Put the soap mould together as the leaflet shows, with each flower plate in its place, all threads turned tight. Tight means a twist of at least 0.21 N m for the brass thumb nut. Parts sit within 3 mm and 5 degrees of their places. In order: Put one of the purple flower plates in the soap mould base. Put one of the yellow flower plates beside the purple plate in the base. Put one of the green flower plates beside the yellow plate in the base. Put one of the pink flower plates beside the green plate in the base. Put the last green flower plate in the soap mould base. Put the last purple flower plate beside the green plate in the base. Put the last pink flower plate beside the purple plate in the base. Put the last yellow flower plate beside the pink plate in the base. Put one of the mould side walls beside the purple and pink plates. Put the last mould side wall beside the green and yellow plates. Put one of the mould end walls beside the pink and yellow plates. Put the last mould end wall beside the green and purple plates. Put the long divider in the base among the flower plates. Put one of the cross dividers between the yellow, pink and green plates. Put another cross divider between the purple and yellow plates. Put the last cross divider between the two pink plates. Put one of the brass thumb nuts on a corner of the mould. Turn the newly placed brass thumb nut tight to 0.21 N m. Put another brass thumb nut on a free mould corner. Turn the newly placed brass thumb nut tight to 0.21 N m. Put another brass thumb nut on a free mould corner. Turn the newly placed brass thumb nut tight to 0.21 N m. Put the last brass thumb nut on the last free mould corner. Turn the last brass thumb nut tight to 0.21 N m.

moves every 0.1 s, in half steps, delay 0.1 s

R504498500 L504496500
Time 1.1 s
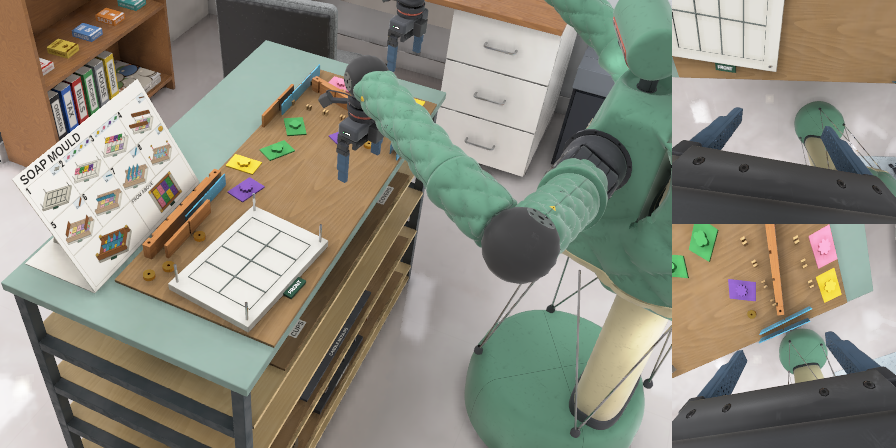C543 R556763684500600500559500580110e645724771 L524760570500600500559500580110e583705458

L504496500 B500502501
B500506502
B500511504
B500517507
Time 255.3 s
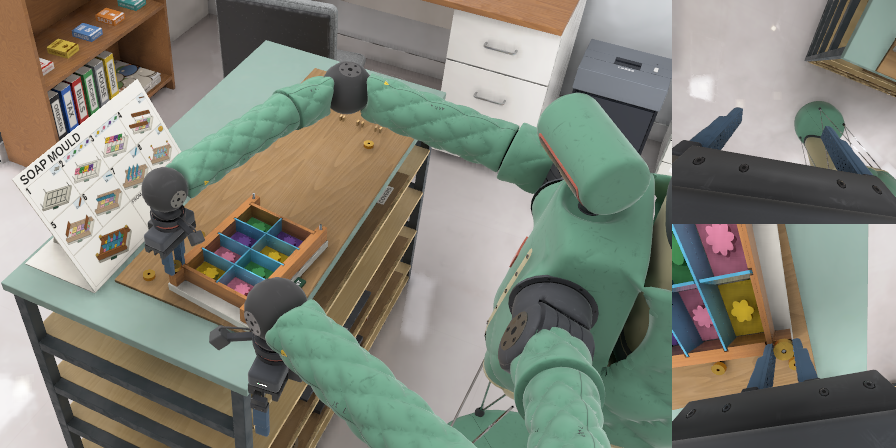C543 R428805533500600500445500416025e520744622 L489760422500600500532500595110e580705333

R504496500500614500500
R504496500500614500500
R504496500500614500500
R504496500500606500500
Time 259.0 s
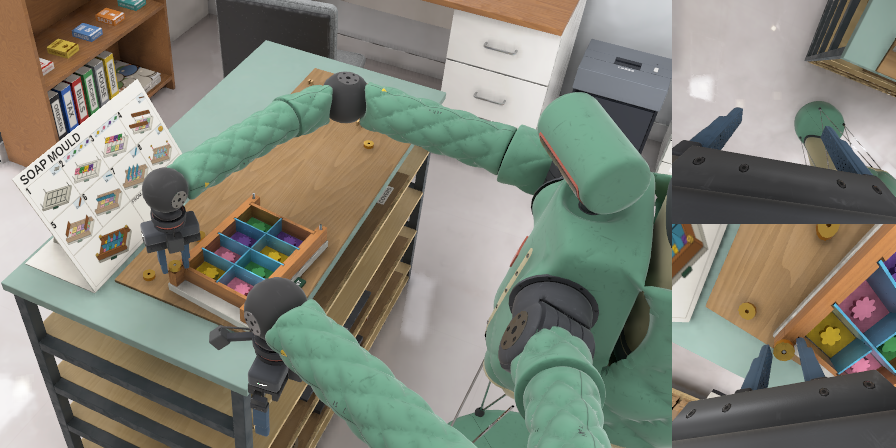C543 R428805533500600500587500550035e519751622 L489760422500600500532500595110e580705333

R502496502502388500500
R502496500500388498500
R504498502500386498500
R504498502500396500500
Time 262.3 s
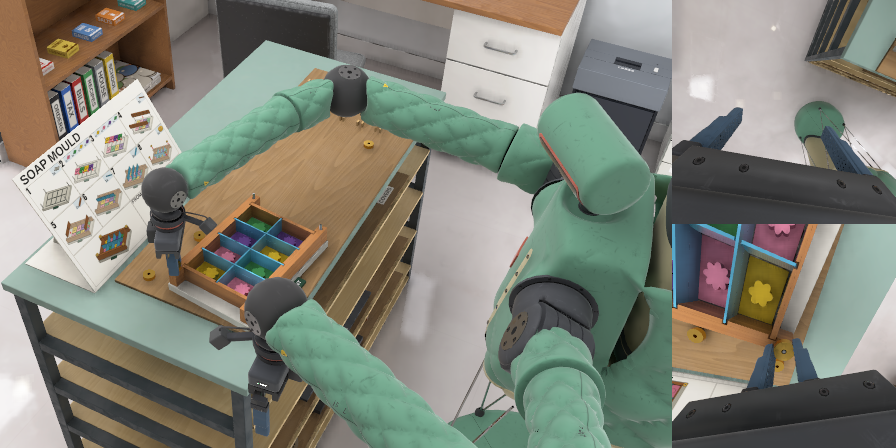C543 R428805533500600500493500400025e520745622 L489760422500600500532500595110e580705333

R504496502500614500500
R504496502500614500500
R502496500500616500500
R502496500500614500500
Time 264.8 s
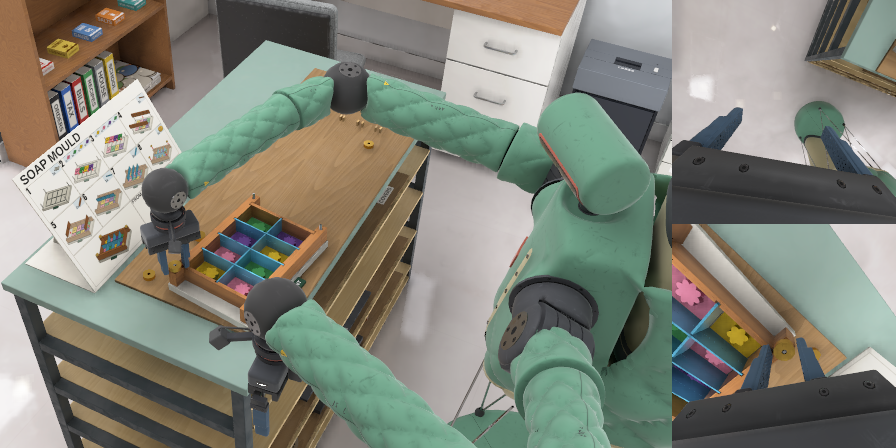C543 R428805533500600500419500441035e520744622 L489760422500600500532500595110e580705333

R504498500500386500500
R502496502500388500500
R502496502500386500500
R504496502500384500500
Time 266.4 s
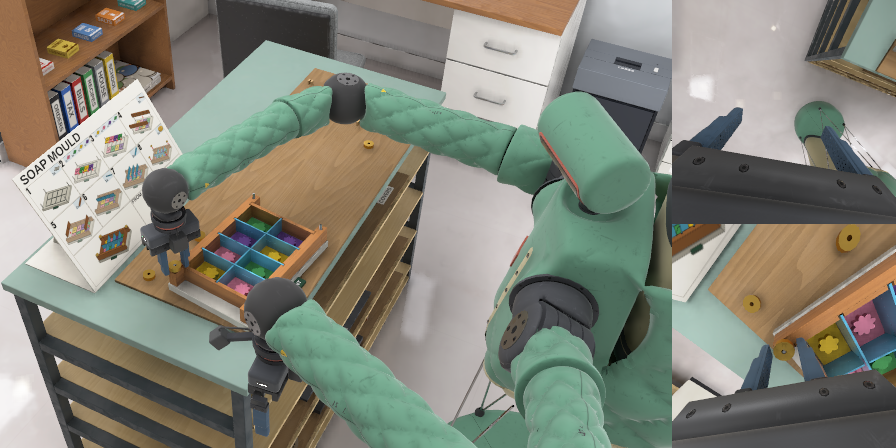C543 R428805533500600500575500566035e519751622 L489760422500600500532500595110e580705333

R504498500500388498500
R502498500500388500500
R502498500500396500500
R502496502500410500493
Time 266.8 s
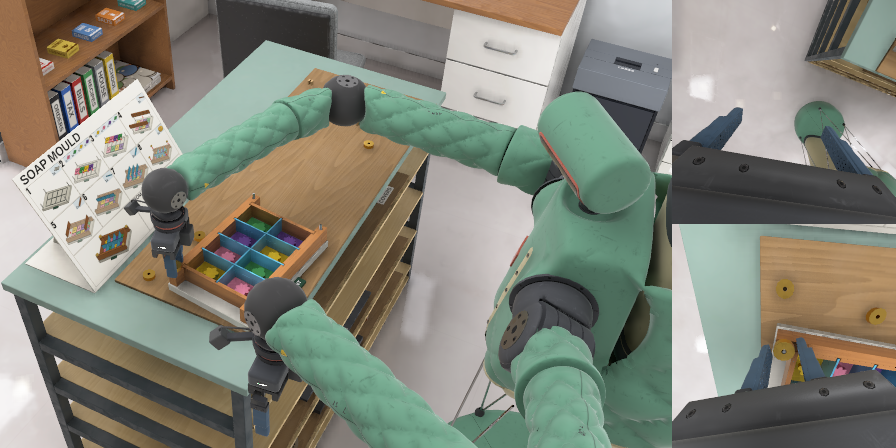C543 R428805533500600500503500600035e519753622 L489760422500600500532500595110e580705333

R504496500500430500500
R504496502500452500500
R502496502500474500493
R502496502
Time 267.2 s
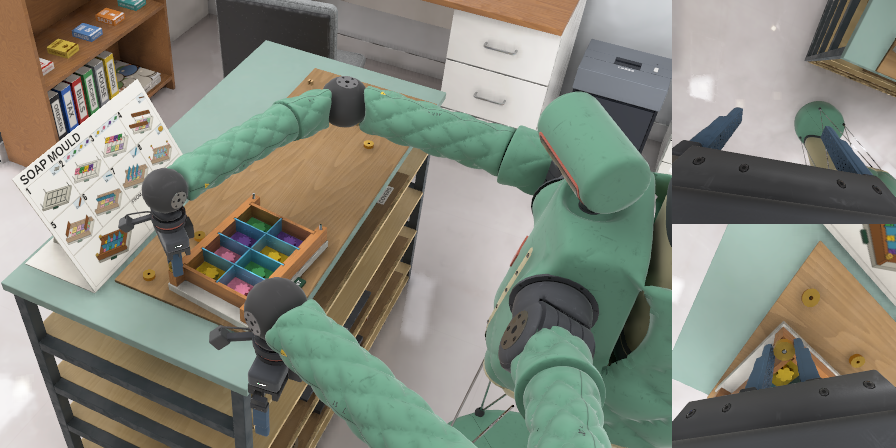C543 R429805533500600500453500588028e519753622 L489760422500600500532500595110e580705333

hold
hold
R502496500500500502493
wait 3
R502496502500508500500e495496486
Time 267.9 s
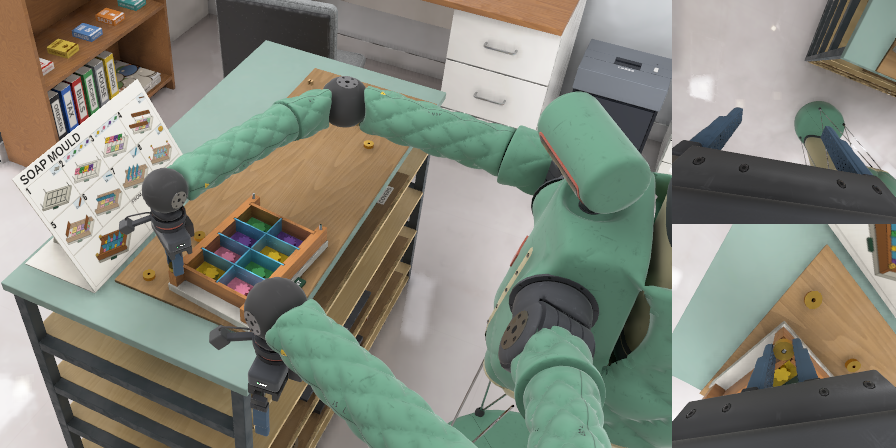C543 R429805533500600500449500586025e519753622 L489760422500600500532500595110e580705333

R502496502500546502500e493496486
R502496502500588502500
R502496502500610502500
R502496502500618502500
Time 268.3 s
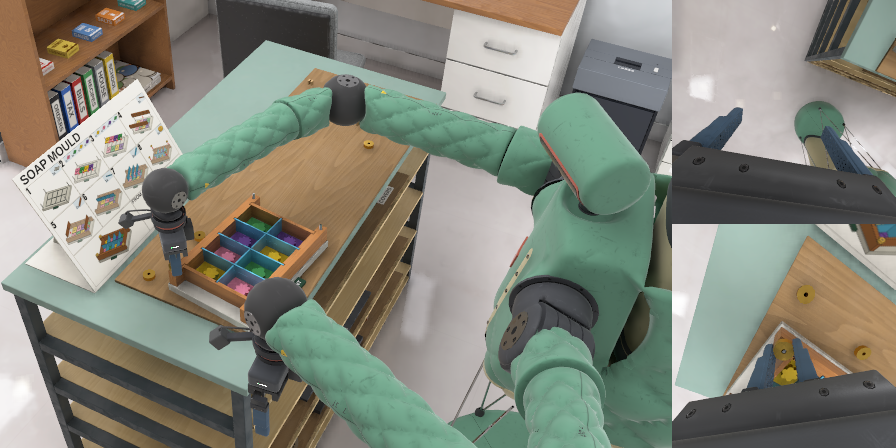C543 R429805533500600500477500597025e519752622 L489760422500600500532500595110e580705333

R502496502500620500500
R502496502500616500500
R502496502500616502500
R502496502500616502500
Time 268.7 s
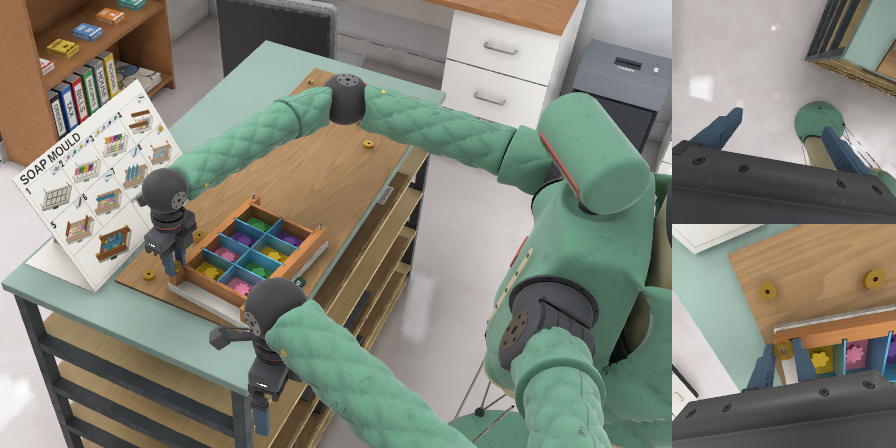C543 R429805533500600500557500582025e519752622 L489760422500600500532500595110e580705333

R502496502500616500500
R502496502500618500500e495494486
R502496502500614502500
R502496502500616502500
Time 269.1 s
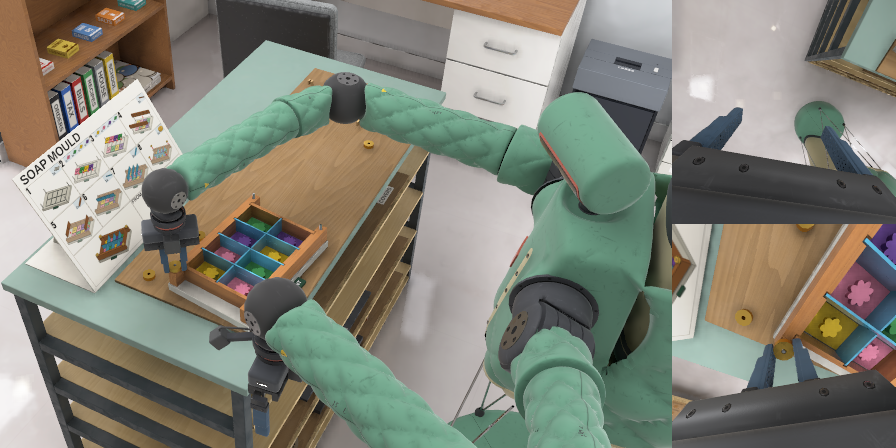C543 R428805533500600500599500513025e519750622 L489760422500600500532500595110e580705333

R502496502500618500500
R504496502500618500500
R504496502500616502500
R504496502500616502500
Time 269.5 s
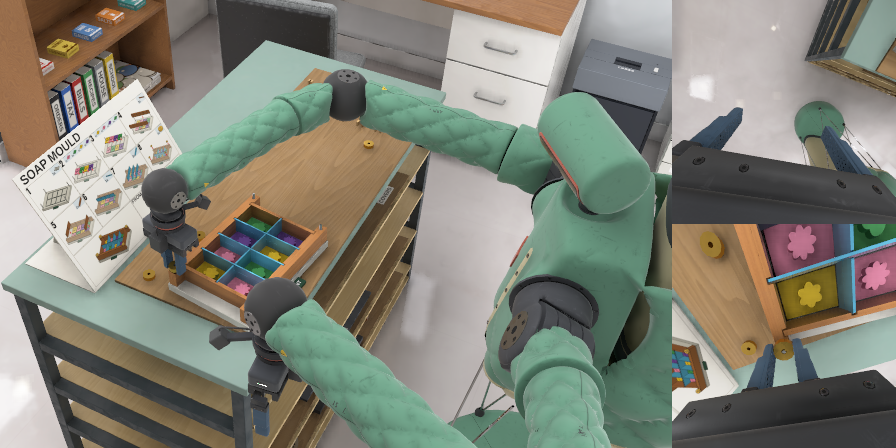C543 R428805533500600500577500436025e519748622 L489760422500600500532500595110e580705333

R504498502500616500500
R504498502500616500500
R504498502500616500500e495488484
R504498502500618500500
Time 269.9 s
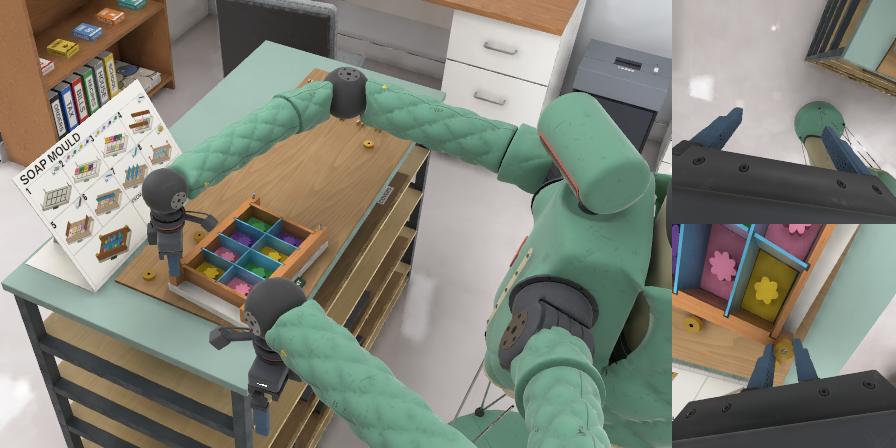C543 R428805533500600500505500400025e519747622 L489760422500600500532500595110e580705333

R504498502500618500500
R504498502500612500500
R502496502500478500500
R502496502500434500500
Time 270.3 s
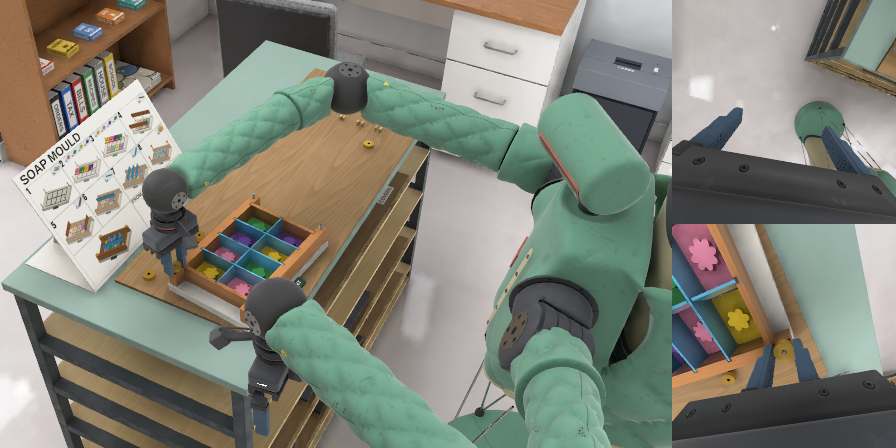C543 R428805533500600500431500428027e520744622 L489760422500600500532500595110e580705333

hold
hold
hold
R504496500500500500510
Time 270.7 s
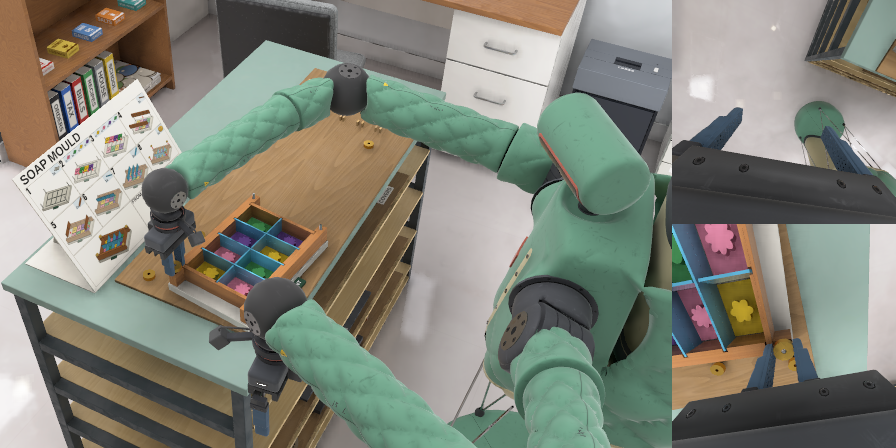C543 R428805533500600500454500411025e520745622 L489760422500600500532500595110e580705333

hold
hold
R502498502
hold
hold
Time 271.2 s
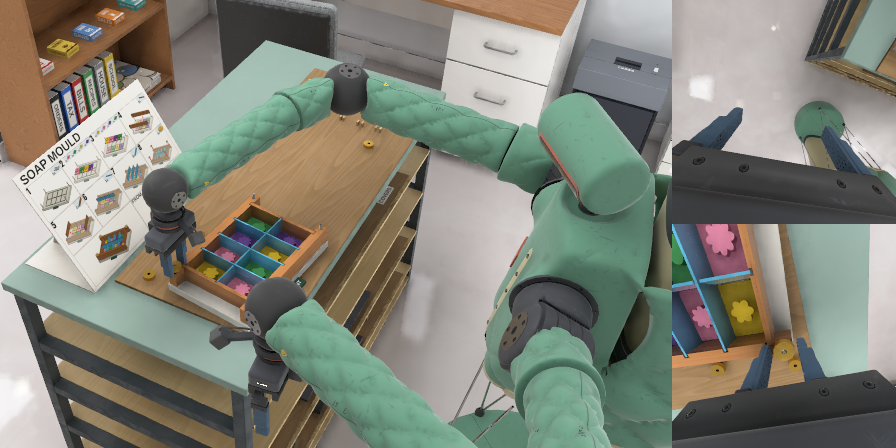C543 R428805533500600500454500411035e520745622 L490760422500600500532500595110e580705333

hold
R504486500
R504474500
R502468502500498502500
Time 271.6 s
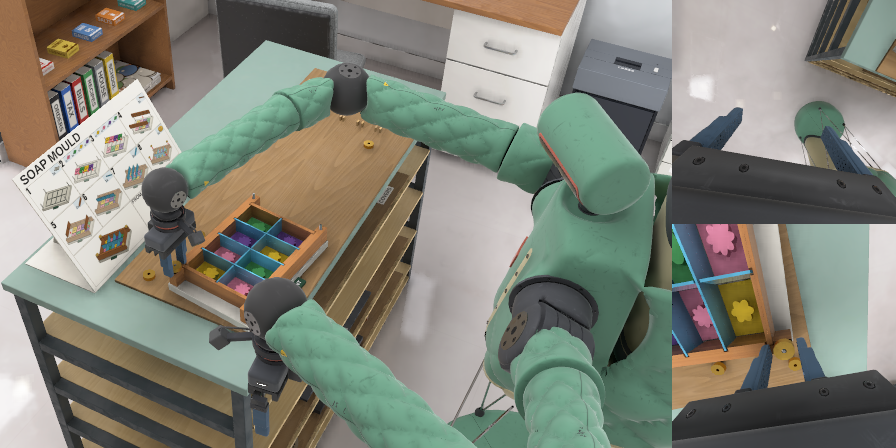C543 R428804533500600500454500411035e520744622 L489760422500600500532500595110e580705333

R498470504500494500505
R486480507500480500500
R471490511500460500500
R455498520500436500500
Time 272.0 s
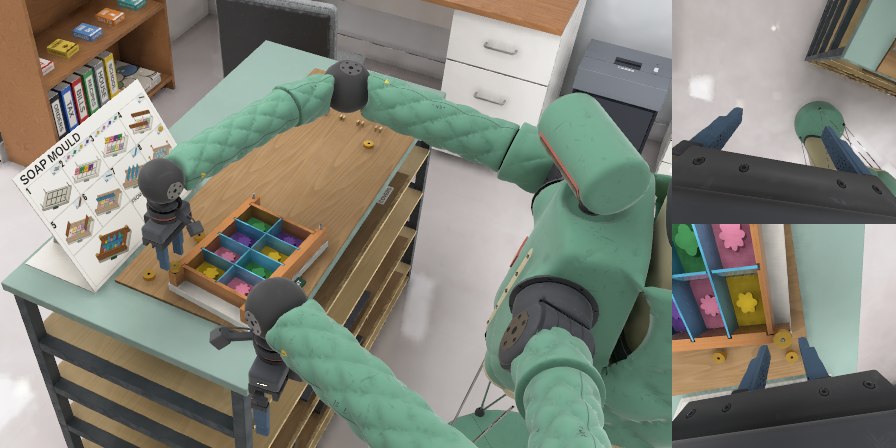C543 R426800534500600500463500407040e520742621 L490760422500600500532500595110e580705333

R443496525500422500500
R443498525500420502500
R455502520500432502500
R473520515500456502500
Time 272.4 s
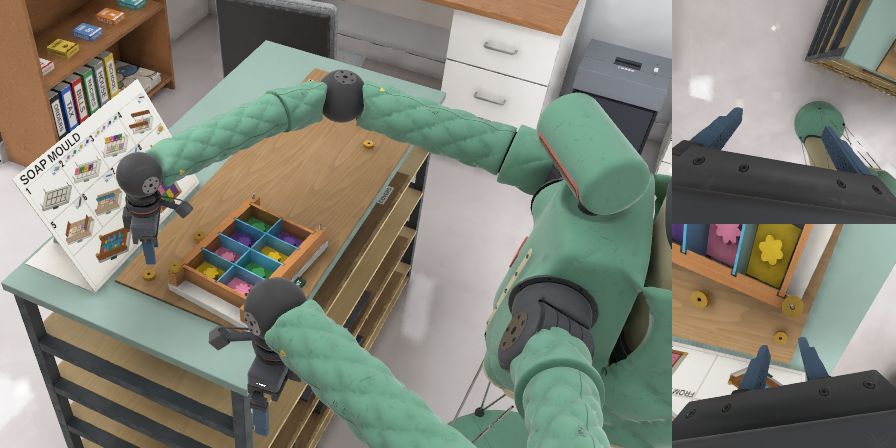C543 R415800538500600500515500401040e517745615 L489760422500600500532500595110e580705333

R490534506500480502500
R498536502
R500526502
R502514500500500500500
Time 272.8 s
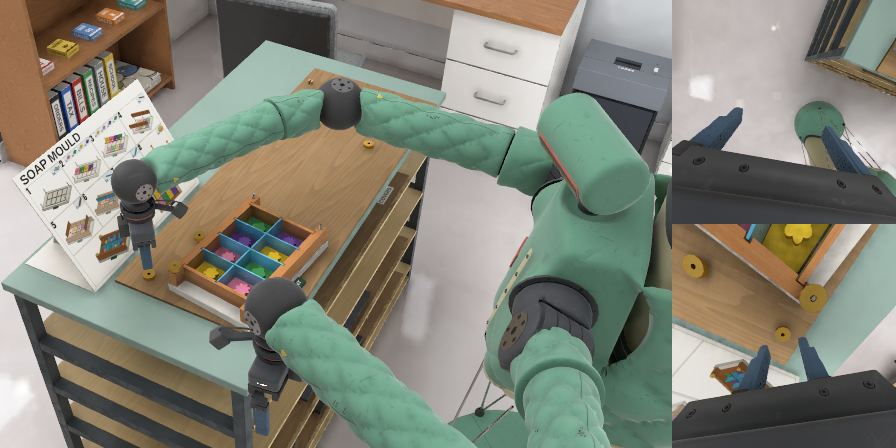C543 R412807540500600500529500404040e516749614 L489760422500600500532500595110e580705333

hold
R504496500
hold
hold
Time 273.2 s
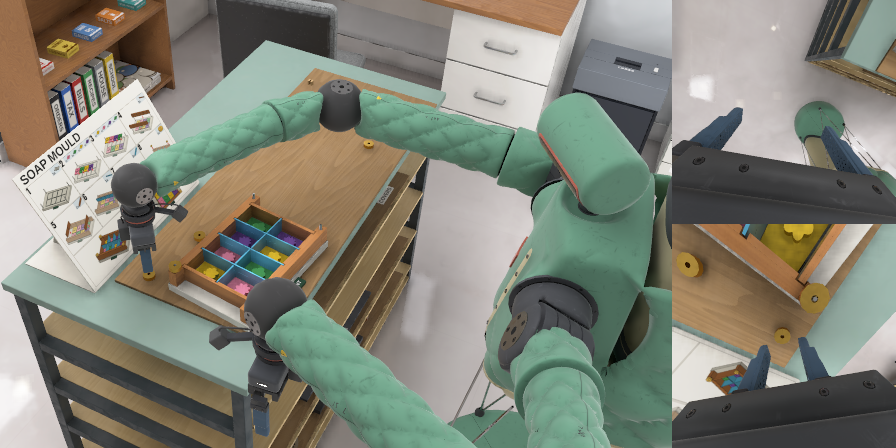C543 R412808539500600500529500404040e516750613 L489760422500600500532500595110e580705333

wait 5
R502500502
R502508504
R502522504
R502536502
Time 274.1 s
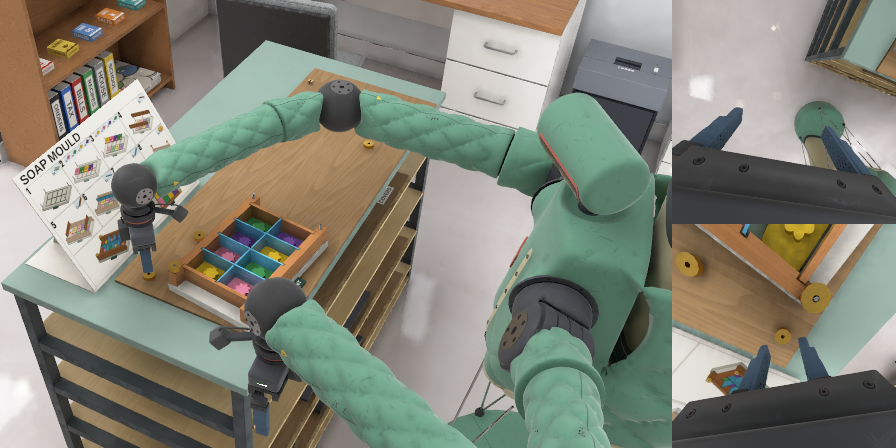C543 R412809540500600500529500404040e516751614 L489760422500600500532500595110e580705333

R502542502
R504542500
R504528500
R502514500
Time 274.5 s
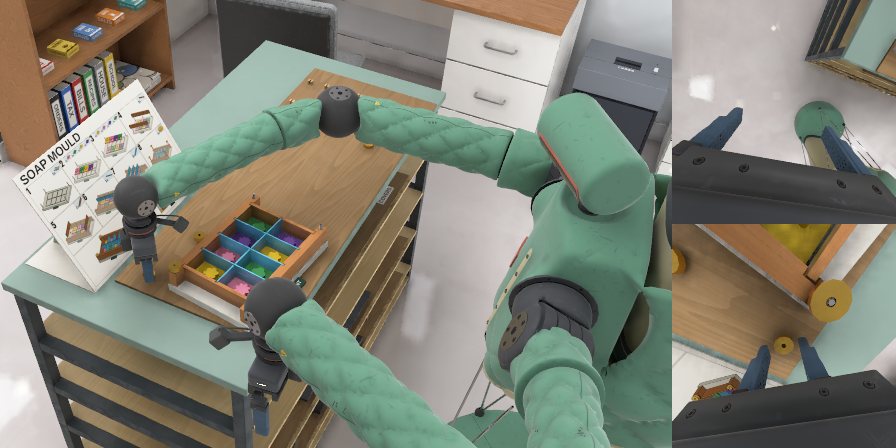C543 R412818540500600500529500404040e516755614 L489760422500600500532500595110e580705333

hold
hold
R504496502
hold
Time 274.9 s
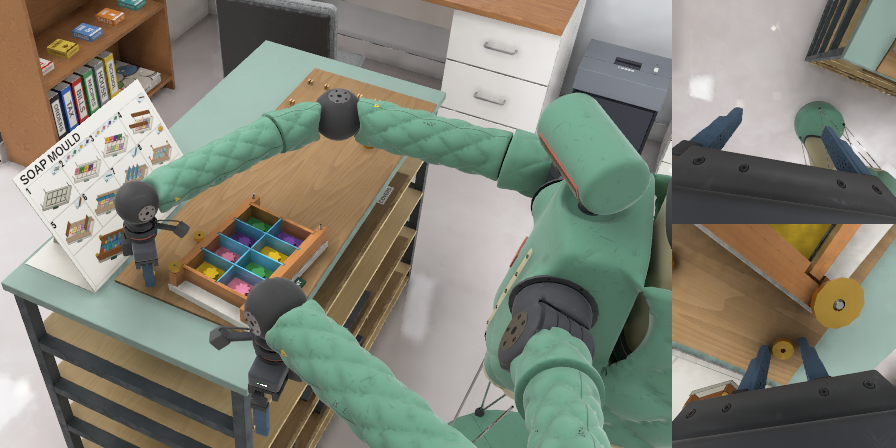C543 R412820540500600500529500404040e515756614 L489760422500600500532500595110e580705333

R502496502502500500460
hold
hold
hold
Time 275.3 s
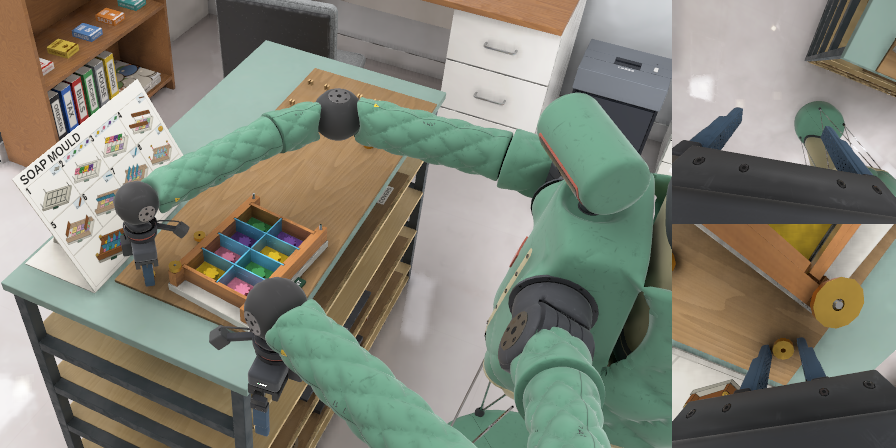C543 R412820540500600501529501404028e515756613 L489760422500600500532500595110e580705333

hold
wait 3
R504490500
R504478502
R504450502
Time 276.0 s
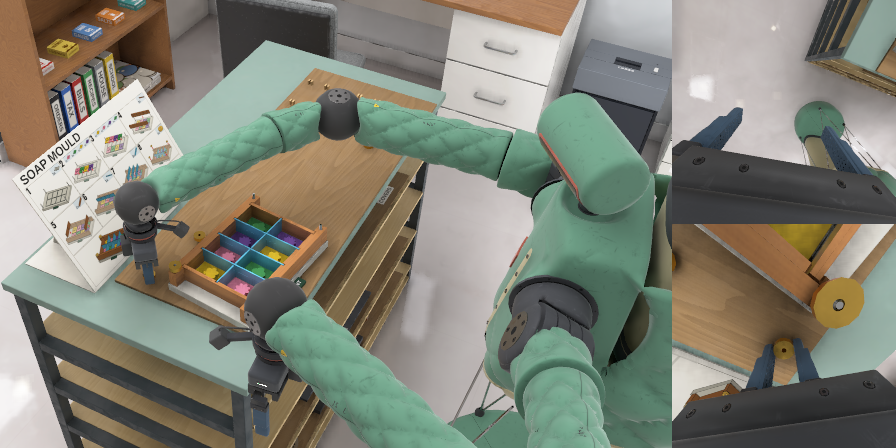C543 R412820540500600501529501404027e515756613 L489760422500600500532500595110e580705333

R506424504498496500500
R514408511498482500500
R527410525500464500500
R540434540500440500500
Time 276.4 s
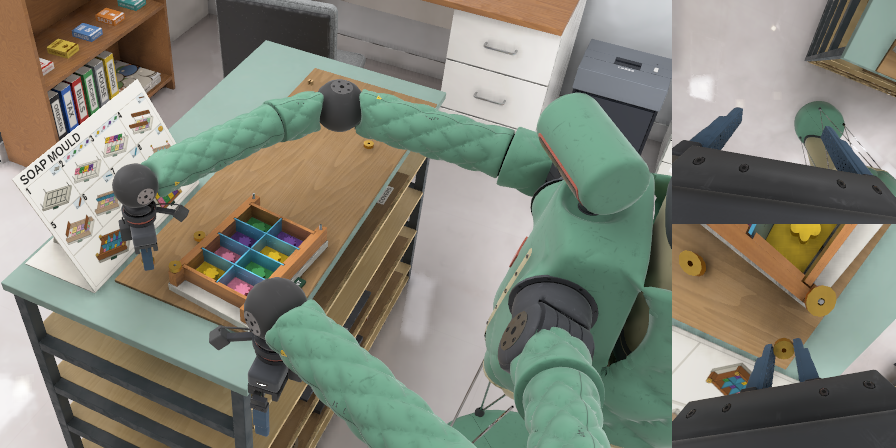C543 R413807541500600500533500406027e516750615 L489760422500600500532500595110e580705333

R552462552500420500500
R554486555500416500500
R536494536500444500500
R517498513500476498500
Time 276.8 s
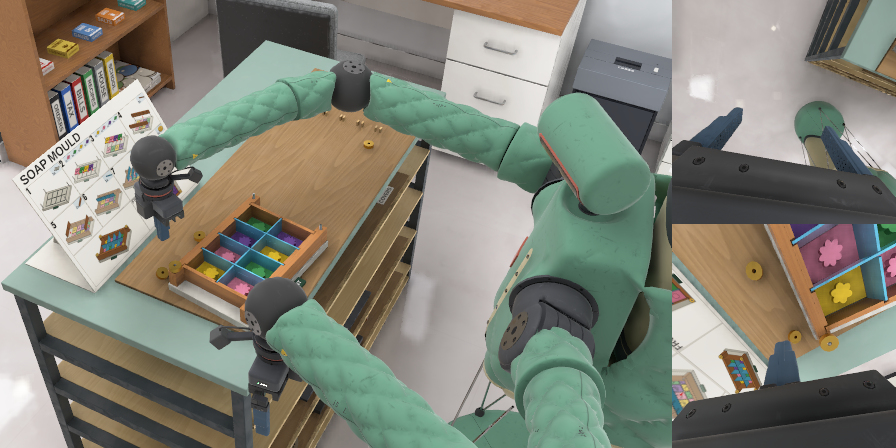C543 R422798550499600500575501434000e523745628 L490760422500600500532500595110e580705333

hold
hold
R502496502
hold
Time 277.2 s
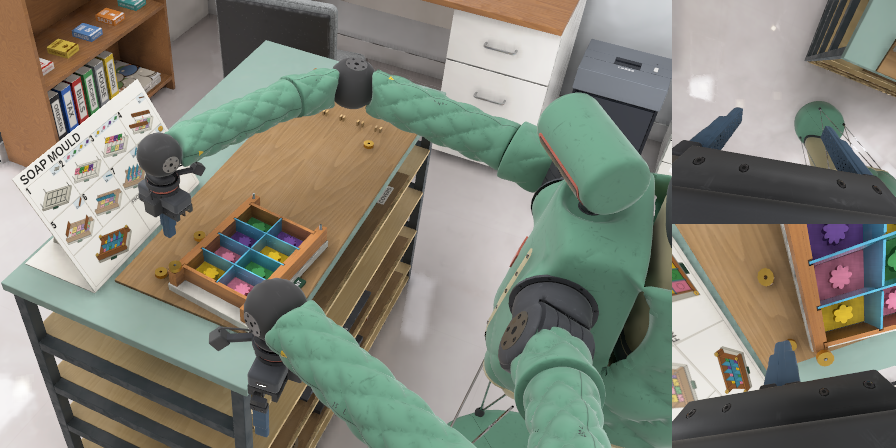C543 R423798551500600500581500442000e523746630 L489760421500600500532500595110e580706333

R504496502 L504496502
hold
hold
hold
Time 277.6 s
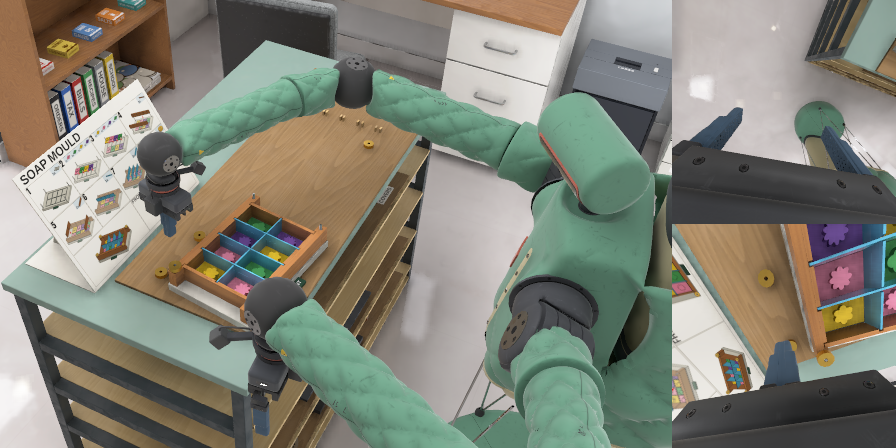C543 R424798552500600500581500442000e524746630 L489760422500600500532500595110e580705333

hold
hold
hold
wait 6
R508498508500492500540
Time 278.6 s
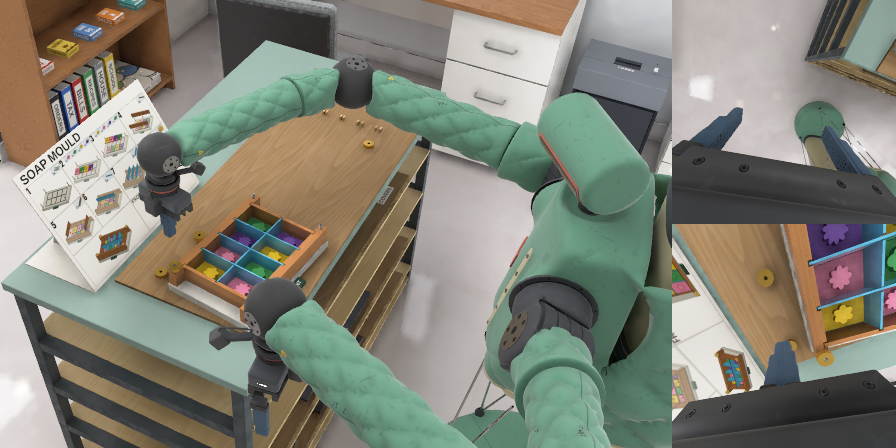C543 R423798552500600500581500442000e524746630 L489760422500600500532500595110e580705333

R515498521500482500500
R532496552500462500500
R546496580500444500500
R554502589498436500500
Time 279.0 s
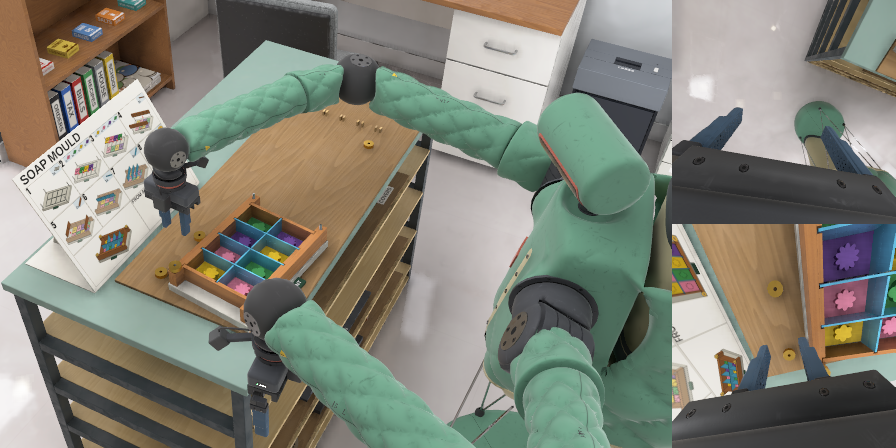C543 R428798559500600500591500458040e526746635 L489760422500600500532500595110e580705333

R547512576498442500500
R530532549500462500500
R515548523502482498500
R506544504
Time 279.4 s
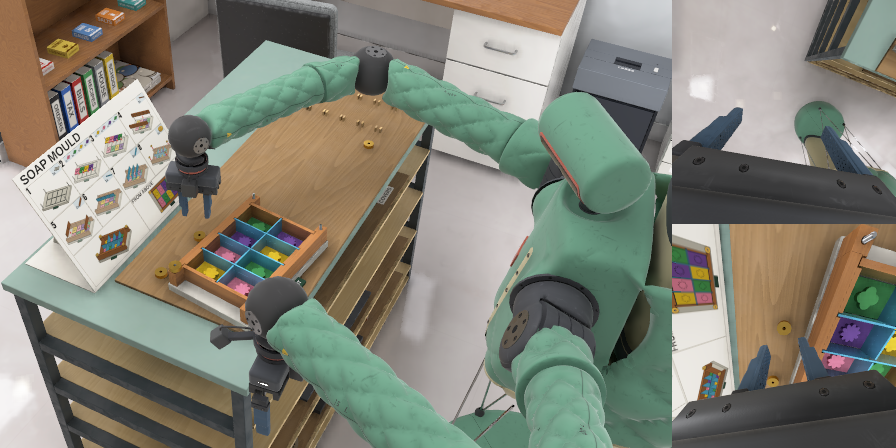C543 R435802571500600500600500492040e535749649 L490760422500600500532500595110e580706333

R502528502
R502508502
hold
R504496502
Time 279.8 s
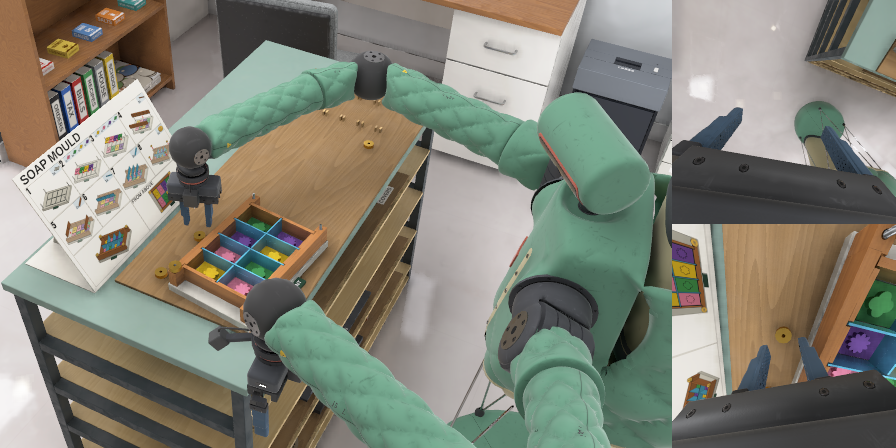C543 R435808572501600500600500493040e535753650 L489760422500600500532500595110e580706333

hold
R502498500
hold
hold
hold
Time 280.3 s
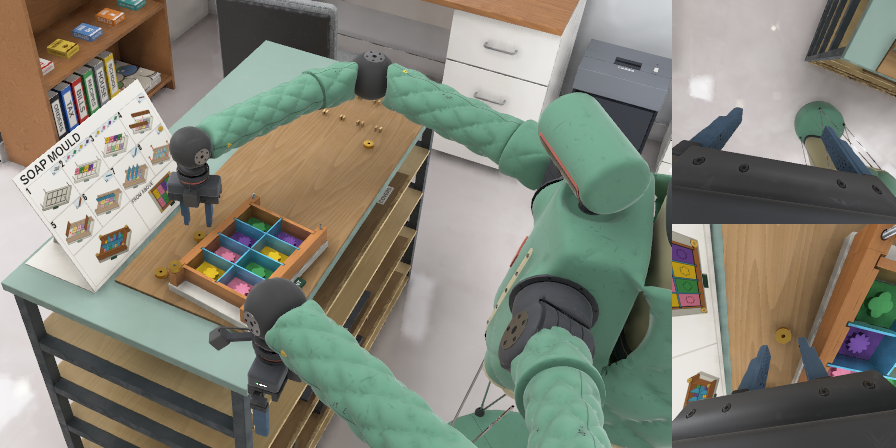C543 R435808572500600500600500493040e535753650 L489760422500600500532500595110e580706333

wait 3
R502502502
R502508502498500502500
R502522502
R504534502
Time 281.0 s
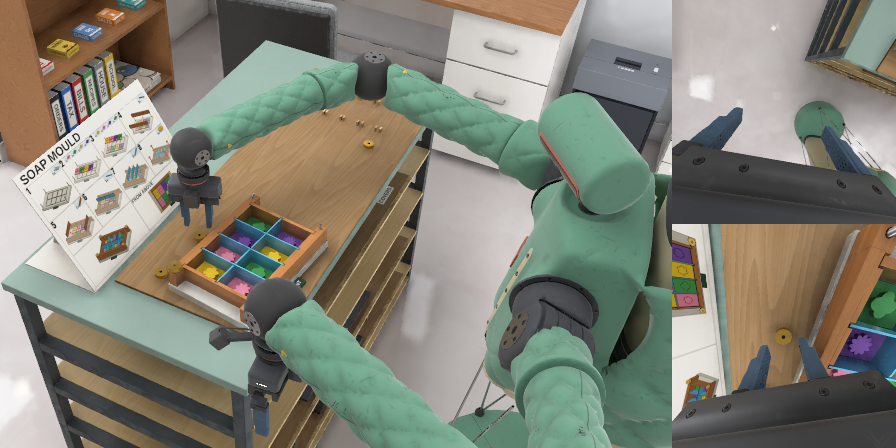C543 R435810572500600500600500493040e535753650 L489760422500600500532500595110e580706333

R504544502
R502540502
R502528500
R502514500
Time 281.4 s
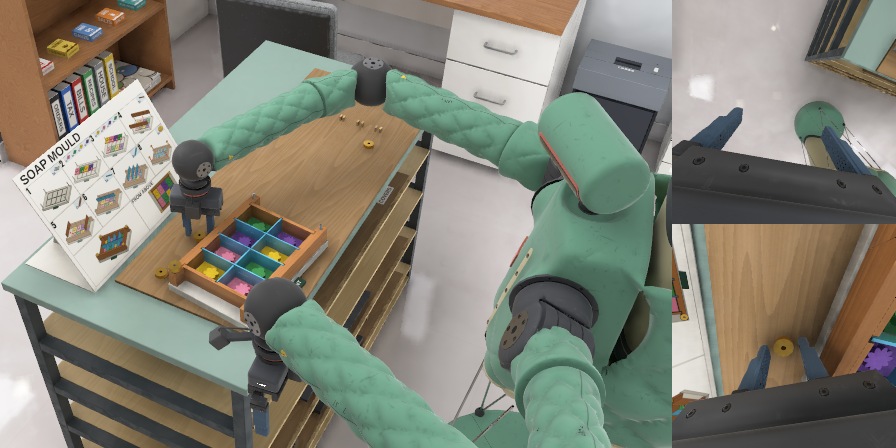C543 R435818572500600500600500493040e536758651 L489760422500600500532500595110e580706333

hold
hold
hold
R502498500500500500460
hold
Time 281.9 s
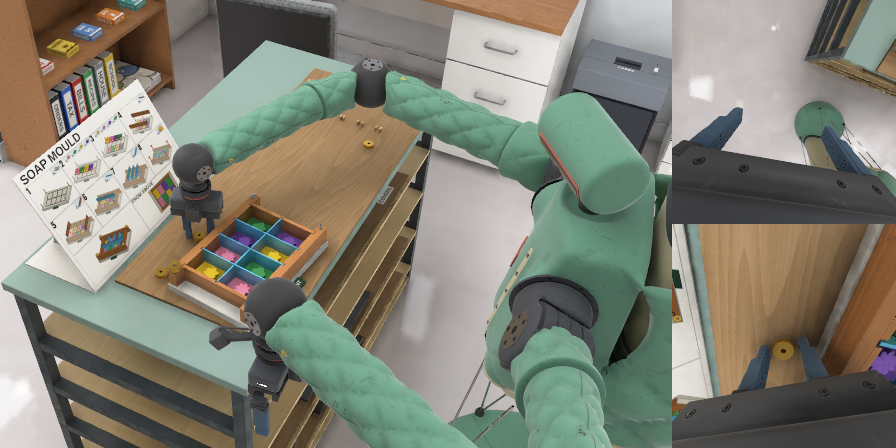C543 R435820572500600500600500493040e535759651 L489760422500600500532500595110e580706333

hold
hold
R504496502
hold
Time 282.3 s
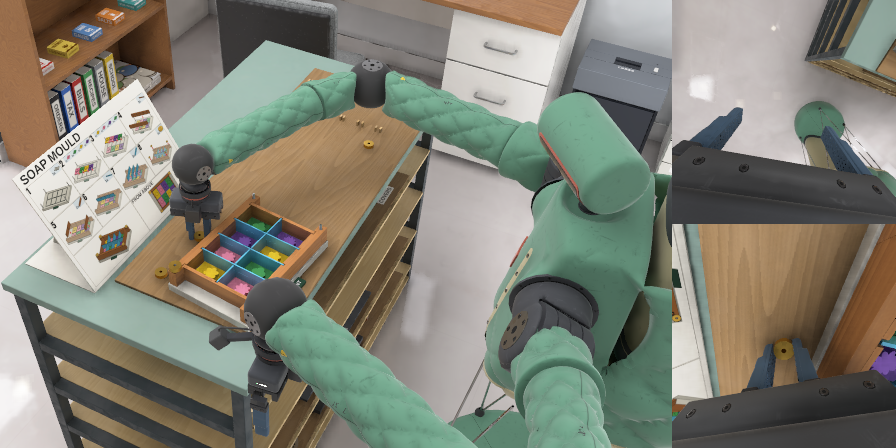C543 R435820572500600500600500493025e535759650 L489760422500600500532500595110e580706333

hold
hold
R502488500
R502476500
R502446502500498500500
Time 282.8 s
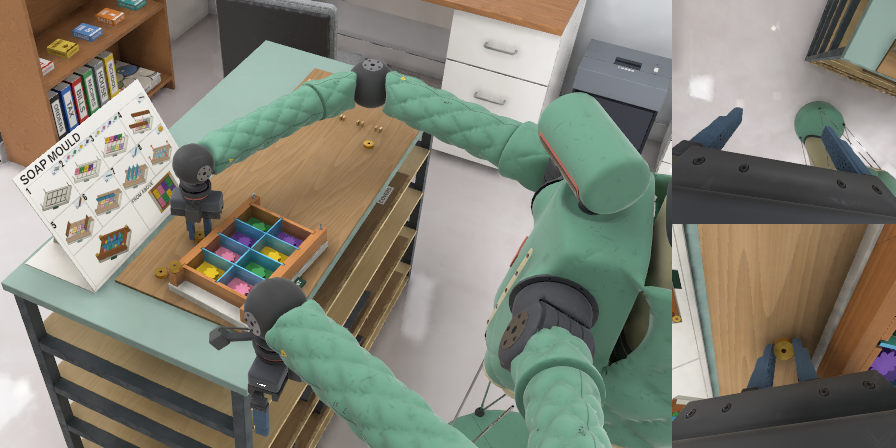C543 R435820572500600500600500493025e535759651 L489760422500600500532500595110e580706333

R506422504500494500500
R516408511500478500500e504454500
R527414519500458500500e512460511
R541438528500434500500
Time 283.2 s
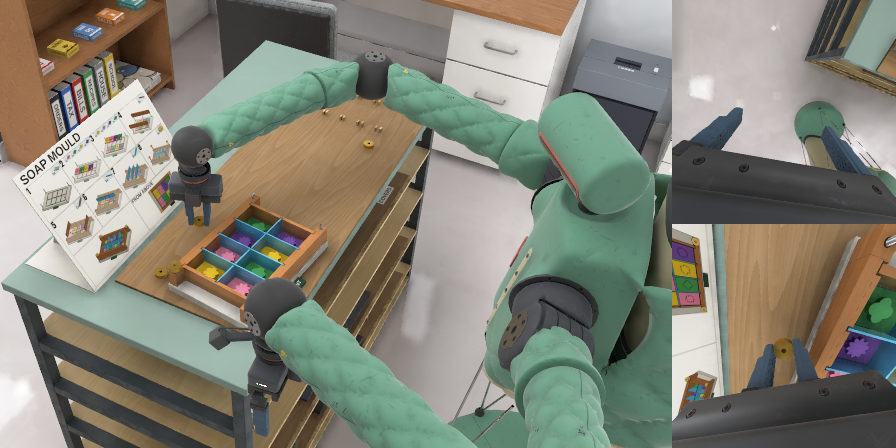C543 R436806573500600500600500499025e537752652 L489760422500600500532500595110e580706333

R550468534500418500500
R556490539500410498500
R556496541500408498500
R554498539500406500500
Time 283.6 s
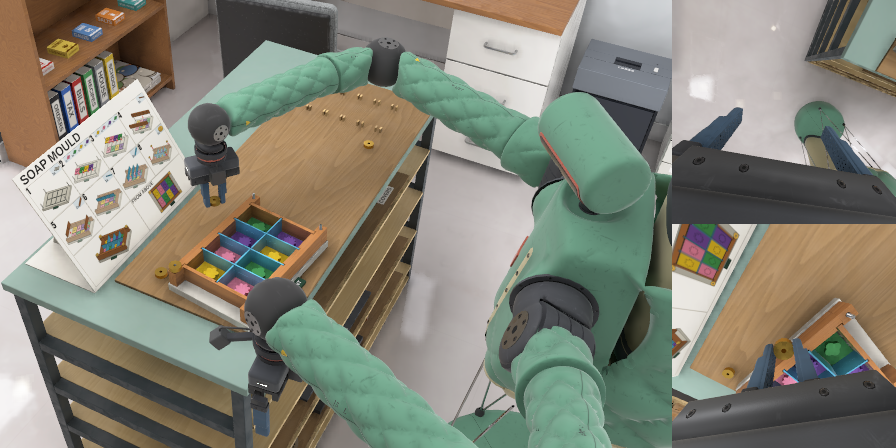C543 R446798580500600500586500552025e544749660 L489760422500600500532500595110e580705333

R556496539500406500500
R558496539500404500500e540506538
R556496539500408500500
R548496536500416500500
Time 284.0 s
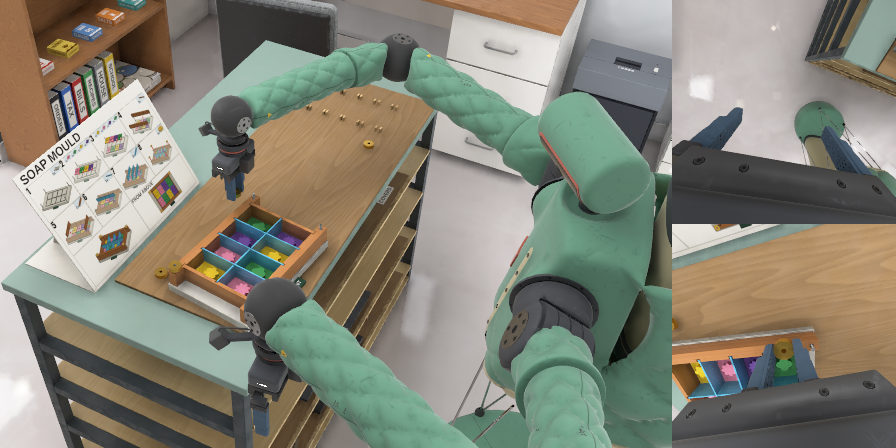C543 R457798587500600500535500594025e553751669 L489760422500600500532500595110e580706333

R541500530500430498500
R527500519500454500500
R514500509500478500500
R506506502502492500500
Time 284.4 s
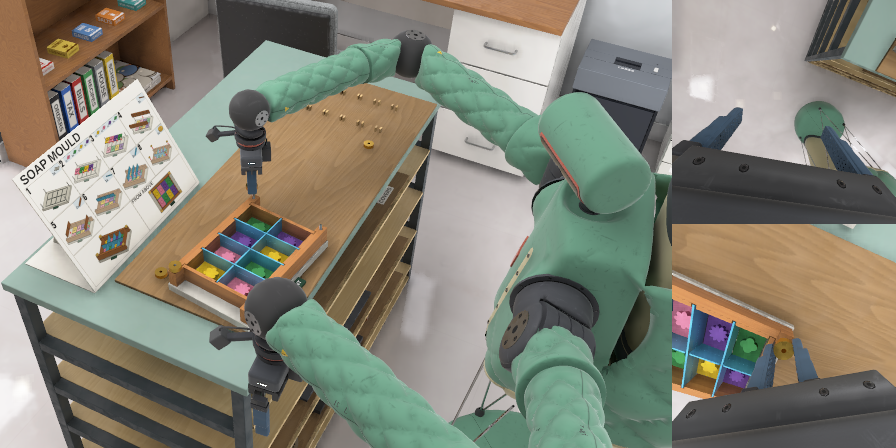C543 R465798593500600499486501599025e561752676 L489760422500600500532500595110e580706333

R504512500
R502510500
R502502502
hold
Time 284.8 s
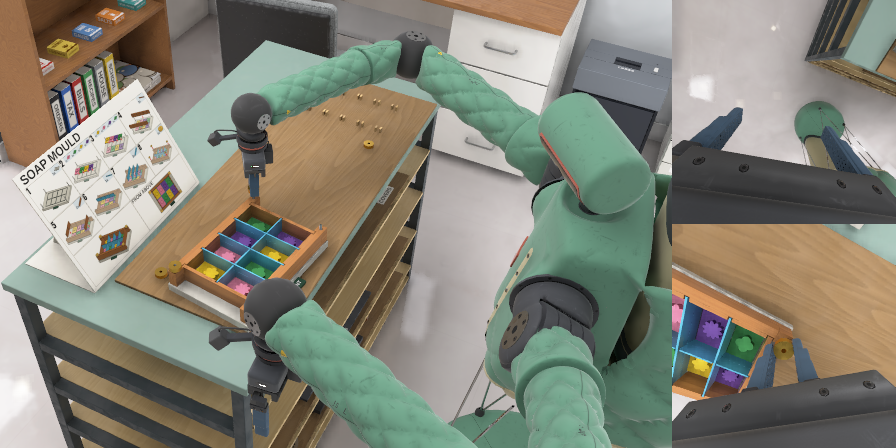C543 R465800593500600500483500598025e561753676 L489760422500600500532500595110e580706333

hold
hold
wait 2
R504498500
R504498498
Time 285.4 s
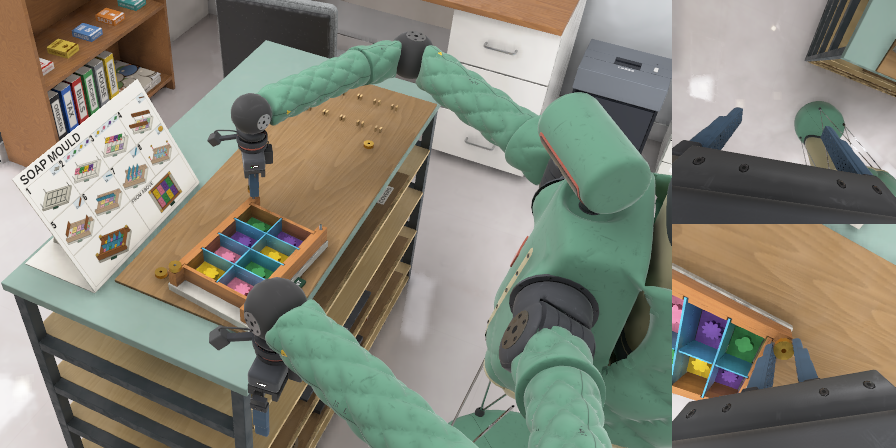C543 R465800594500600500483500599025e561753676 L489760422500600500532500595110e580706333

R504500498
R504502498
R504504500
R502504502
